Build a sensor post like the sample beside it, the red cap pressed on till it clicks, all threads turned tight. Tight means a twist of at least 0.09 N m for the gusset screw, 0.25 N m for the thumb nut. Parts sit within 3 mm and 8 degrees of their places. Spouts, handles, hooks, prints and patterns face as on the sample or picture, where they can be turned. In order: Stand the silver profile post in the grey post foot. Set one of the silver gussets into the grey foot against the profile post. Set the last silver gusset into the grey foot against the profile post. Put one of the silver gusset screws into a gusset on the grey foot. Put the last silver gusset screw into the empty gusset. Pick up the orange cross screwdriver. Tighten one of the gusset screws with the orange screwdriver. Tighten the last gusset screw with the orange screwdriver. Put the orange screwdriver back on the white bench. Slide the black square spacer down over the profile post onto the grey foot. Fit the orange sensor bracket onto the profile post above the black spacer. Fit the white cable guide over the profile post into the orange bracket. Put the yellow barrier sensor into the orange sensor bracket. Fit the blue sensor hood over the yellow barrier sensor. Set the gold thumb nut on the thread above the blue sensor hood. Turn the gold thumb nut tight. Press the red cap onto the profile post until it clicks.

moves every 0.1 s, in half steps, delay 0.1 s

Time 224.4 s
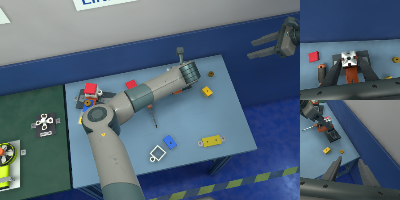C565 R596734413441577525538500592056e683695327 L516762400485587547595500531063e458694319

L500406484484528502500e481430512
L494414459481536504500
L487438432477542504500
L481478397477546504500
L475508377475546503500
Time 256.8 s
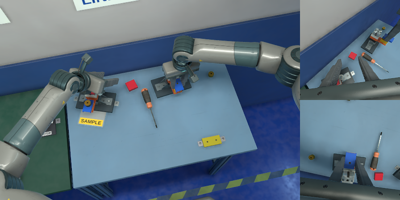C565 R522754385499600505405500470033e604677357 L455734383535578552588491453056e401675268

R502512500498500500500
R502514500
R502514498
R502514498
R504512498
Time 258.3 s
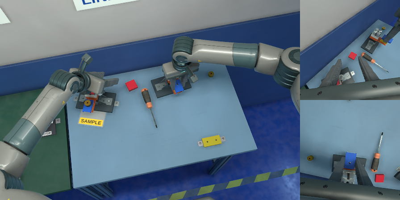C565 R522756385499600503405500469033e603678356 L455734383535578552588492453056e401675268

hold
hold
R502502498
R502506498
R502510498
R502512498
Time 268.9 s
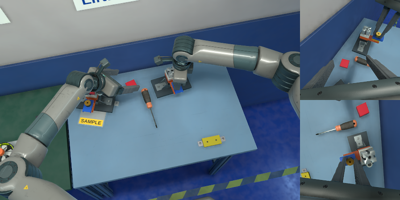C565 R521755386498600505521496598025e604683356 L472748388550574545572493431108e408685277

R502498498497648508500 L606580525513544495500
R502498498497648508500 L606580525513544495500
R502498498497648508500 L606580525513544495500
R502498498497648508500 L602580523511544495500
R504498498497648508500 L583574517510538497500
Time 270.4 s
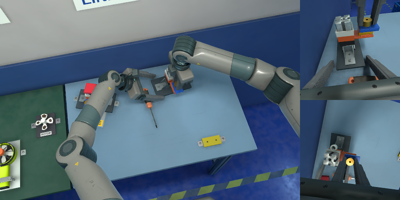C565 R522755386498600505534505406025e602697351 L502778396571567524532500405108e438711298

hold
R502498498500500500510
R502498498500500500508
hold
hold
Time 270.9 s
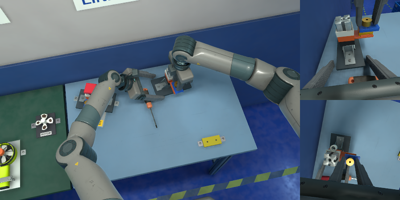C565 R522755386498600505534505406033e602697351 L502778396571567524532500405108e438710298

R502498498502494500500
R502498498502456498500
R502498498502414496500
R502498498503380494500
R502496498503364492500
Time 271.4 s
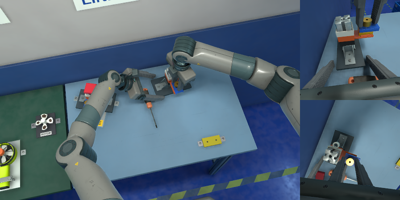C565 R522755386498600505558505418033e602696352 L502778396571567524532500405108e438710298

R502498498503358492500
R502498498503356492500
R502498498503356492500
R502496498503356492500
R502496498503356494500
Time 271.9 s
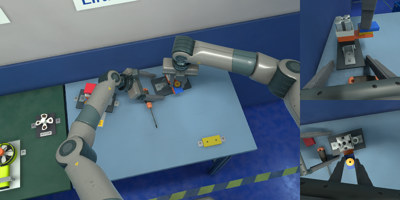C565 R521755386498600505600502502033e603690354 L502778396571567524532500405108e438710298

R502498498503356494500
R502498498503356494500
R502496498503356492500
R502498498503356492500
R502496498503356492500
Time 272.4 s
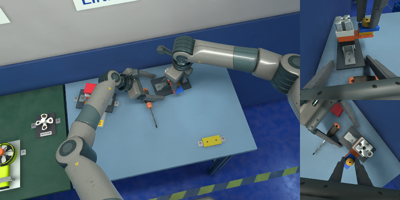C565 R522755386498600505553497585033e604685355 L502778396571567524532500405108e438710298

R502498498503356492500
R502498498503356494500
R502498496503356492500
R502496498503356492500
R502496496503356492500
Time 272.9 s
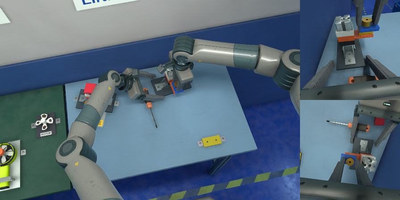C565 R522755386498600505458494591033e604681356 L502778396571567524532500405108e438710298

R502496498503356492500
R502498498503356492500
R502498498503356492500
R502498498503356492500
R502498498503356492500
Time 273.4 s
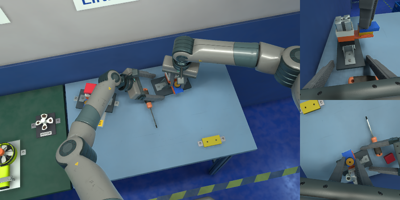C565 R522755386498600505401497515033e604677356 L502778396571567524532500405108e438710298

R502498498503356492500
R502496498503364494500
R502498498502400496500
R502498498
R502498498500476498500
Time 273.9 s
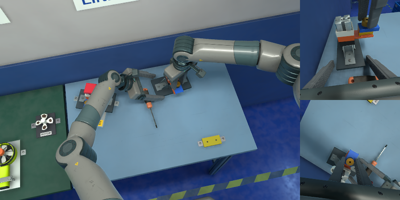C565 R522755386498600505425502433033e604675357 L502778396571567524532500405108e438710298

hold
hold
hold
R502498498500500500487 L502498498500500500480
hold
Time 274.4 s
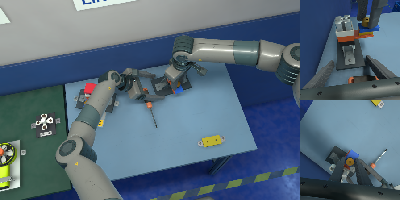C565 R522755386498600505430502429030e603675357 L502778396571567524532500405105e438710298

hold
hold
R502498498500508500500
R502498498500546502500
R502498498499588506500
R502498498497622508500
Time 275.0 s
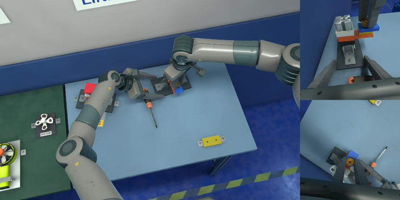C565 R522755386498600505422502438025e603675357 L502778396571567524532500405094e438711298

R502498498497638508500
R502498498497644508500
R502498498497646508500
R502498498497648508500
R502498498497648508500
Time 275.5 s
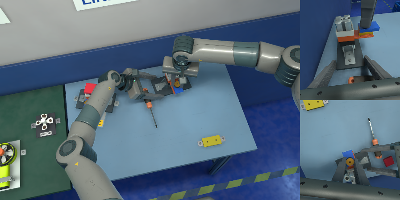C565 R522755386498600505404497527025e604677357 L502778396571567524532500405094e438711298

R502498498497648508500
R502498498497648508500e494526495
R502498498497648508500
R502498498497648508500
R502498498499648508500
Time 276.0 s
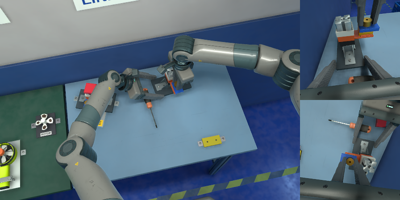C565 R522755386498600505472495596025e604681356 L502778396571567524532500405094e438711298

R502498498499646508500
R502498498497646508500
R502498498497648508500
R502498498497648508500
R502498498497642508500
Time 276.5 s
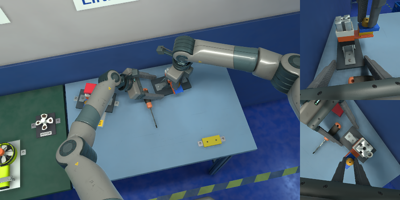C565 R522755386498600505567498574025e604685355 L502778396571567524532500405094e438711298

R502498498497618506500
R502498498498588504500
R502498498500566504500
R502498498500554504500
R502498498500550504500
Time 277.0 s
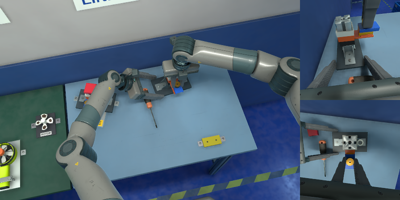C565 R521755386498600505599501513025e603688354 L502778396571567524532500405094e438711298

R502498498500554504500
R502498498498578504500
R502498498497608506500
R502498498497630506500
R502500498497642508500
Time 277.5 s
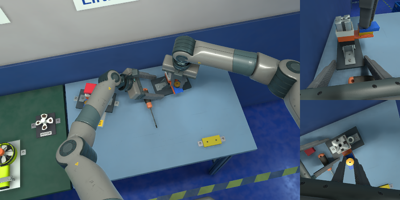C565 R521755386498600505592504462025e603690354 L502778396571567524532500405094e438711298

R502500498497646508500
R502500498497640508500
R502498498497602506500
R502498498498558504500
hold
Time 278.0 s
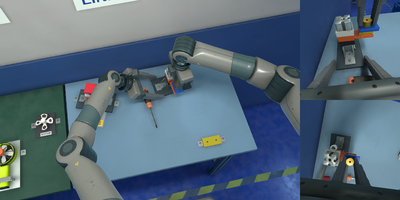C565 R522755386498600505529506404025e602696352 L502778396571567524532500405094e438711298

hold
hold
hold
R502498498500500500510
R502498498500500500508
hold
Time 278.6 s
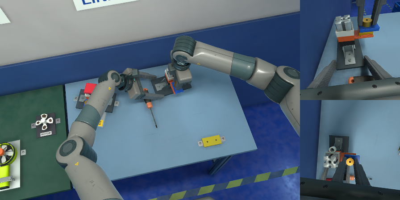C565 R522755386498600505523506403035e602696352 L502778396571567524532500405094e438711298

hold
R502498498500494500500
R502498498502456498500
R502498498502412496500
R502498498503378494500
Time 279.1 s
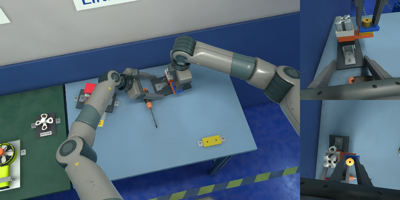C565 R522755386498600505528505404033e602696352 L502778396571567524532500405094e438711298

R502498496503362492500
R502498498503356492500
R502498498503352492500
R502498498503352492500
R502498498503352492500
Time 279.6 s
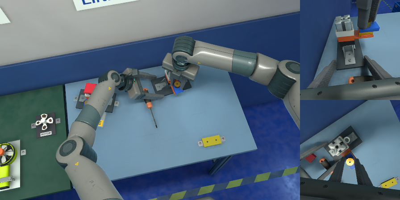C565 R521755386498600505593504464033e603690354 L502778396571566524532500405094e438711298

R502498498503354492500
R502498498503354494500
R502498498503352494500
R502498498503352492500
R502498498503352492500
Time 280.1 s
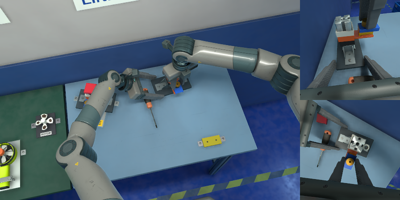C565 R522755386498600505580499560033e604685355 L502778396571566524532500405094e438711298

R502496498503352492500
R502498498503352492500
R502498498503354492500
R502498498503354492500
R502498498503354492500
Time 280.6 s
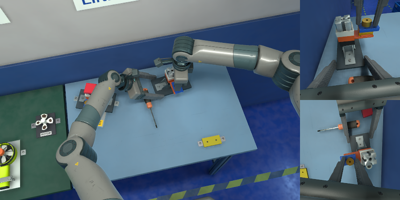C565 R522755386498600505491495599033e604681356 L502778396571566524532500405094e438711298

R502498498503352492500
R502496498503352492500
R502496498503352492500
R502498498503352492500
R502500496503352492500
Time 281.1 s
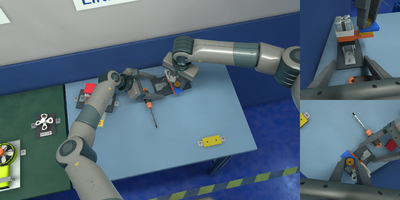C565 R522755386498600506411496545033e604677356 L502778396571566524532500405094e438711298

R502498498503352492500
R502496498503354492500
R502498498503360492500
R502498498503398494500
hold
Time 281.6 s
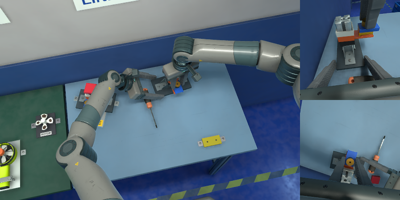C565 R522755386498600505414501449033e604675357 L502778396571566524532500405094e438711298

R502498498500476498500
R502498498500492500500
hold
hold
R502498498500500500487
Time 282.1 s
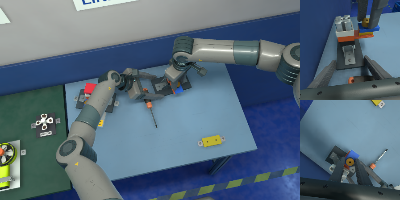C565 R522755386498600505430502429033e603674357 L502778396571567524532500405094e438711298

hold
hold
hold
R502498498500508502500
R502498498500546504500
